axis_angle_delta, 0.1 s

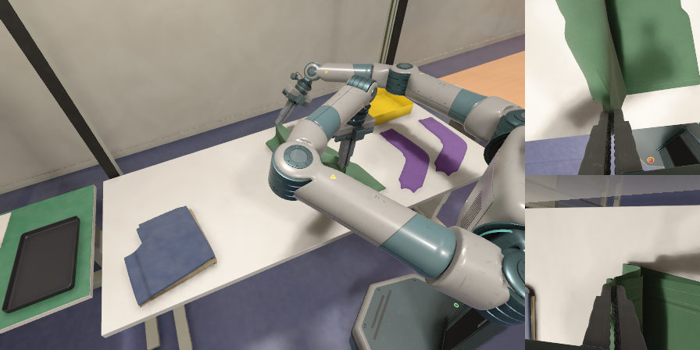R 863 -294 124, 38 52 -76, -45 -61 -65, 5. L 485 -75 218, 5 6 -100, -59 -80 -8, 5. Base. Camera 283 621 886, 44 -56 -71, -84 -54 -9

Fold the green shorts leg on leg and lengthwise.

right position: 1.3 1.8 1.4; rotation: -0.85 0.52 -0.12 0.9; gripper: 0.5
left position: 2.3 3.4 2.8; rotation: -0.76 0.65 0.03 1.8; gripper: 0.5
base: 0.0 0.0 0.0
